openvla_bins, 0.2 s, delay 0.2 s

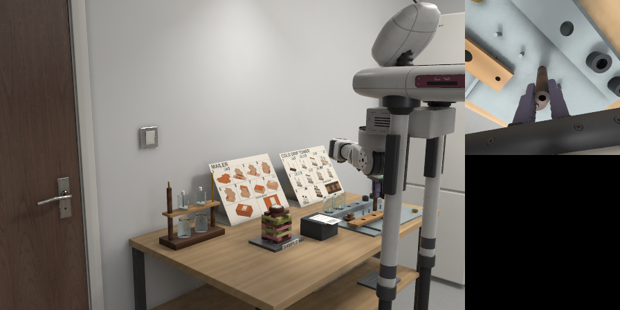R 700 193 2085, 1 99 17, -13 -17 98, 19. Base. Camera 1419, -1 -99 -17

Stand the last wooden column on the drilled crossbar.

128 116 125 128 128 128 0 128 128 128
